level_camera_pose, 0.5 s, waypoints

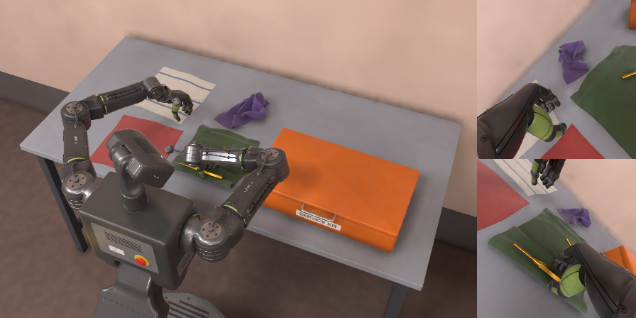R -157 1529 1335, 0 100 0, 34 0 94, 26, tips 15 26 124, 21 67 126, 3 67 125, -12 68 121, -27 69 110. L -249 1472 1575, 4 100 -3, -66 0 -75, 36, tips 14 -21 124, 21 -72 126, 4 -73 125, -12 -74 121, -27 -75 110. Base. Camera 1562, -2 74 67, 100 2 0
R461882584500600500534500594026t500500500i500500500m500500500r500500500l500500500 L438868644504600497434500425036t500500500i500500500m500500500r500500500l500500500 B500500500

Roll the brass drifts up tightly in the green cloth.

R464876585500600500544500590032t500497500i500503500m501503500r500503500l500504500 L438868644504600497434500425037
